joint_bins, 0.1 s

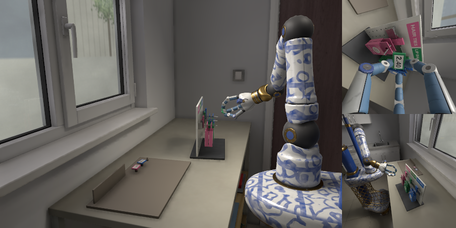R joints 43 4 -33 135 93 53 -93, 353 -342 1083, 86 -22 -46, 19 -71 68, 31, tips 0 -22 146, 17 10 146, -24 14 147. Torso joints 527. Base. Camera 174 983 1351, 32 -92 -21, -95 -33 -2

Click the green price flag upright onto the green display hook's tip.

143 151 126 114 130 158 115 28 128 128 128 128 128 128 128 128 128 128 128 128 128
